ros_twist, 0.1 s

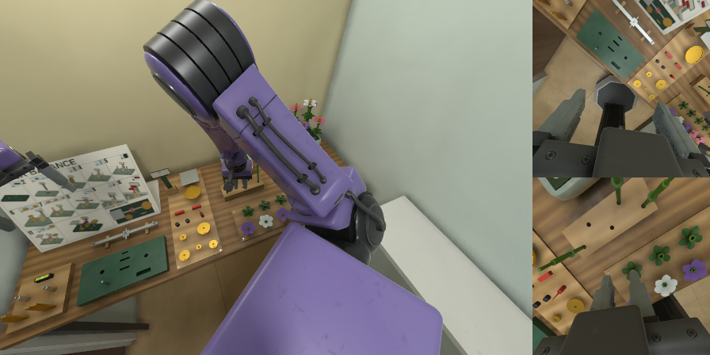R 412 -350 146, 5 -7 -100, -81 -58 0, 24. L 565 38 405, 0 0 -100, 0 -100 0, 94. Base. Head -55 52. Camera 93 -61 730, 35 -50 -79, -82 -57 0

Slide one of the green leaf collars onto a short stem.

right_twist: {linear: {x: -0.085, y: 0.045, z: -0.196}, angular: {x: 0.02, y: 0.02, z: 0.07}}
right_gripper: {position: 0.024}
left_twist: {linear: {x: 0.000, y: 0.000, z: 0.000}, angular: {x: 0.00, y: 0.00, z: 0.00}}
left_gripper: {position: 0.094}
cmd_vel: {linear: {x: 0.000, y: 0.000}, angular: {z: 0.00}}
head: {pan: 0.00, tilt: 0.00}
